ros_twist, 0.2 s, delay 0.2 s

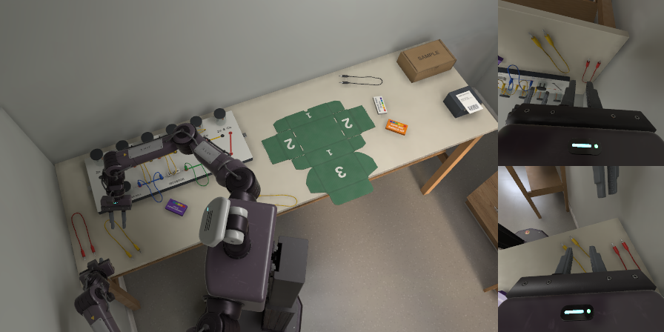R 565 -131 1004, -9 69 -72, 96 25 12, 32. L 595 28 1014, 39 -51 -77, 79 61 0, 20. Base. Camera -32 342 2612, 7 -45 -89, -99 -15 0

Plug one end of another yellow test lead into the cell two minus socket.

right_twist: {linear: {x: 0.008, y: 0.007, z: -0.071}, angular: {x: 0.17, y: 0.36, z: 0.31}}
right_gripper: {position: 0.032}
left_twist: {linear: {x: 0.000, y: 0.000, z: 0.000}, angular: {x: 0.00, y: 0.00, z: 0.00}}
left_gripper: {position: 0.020}
cmd_vel: {linear: {x: 0.000, y: 0.000}, angular: {z: 0.00}}
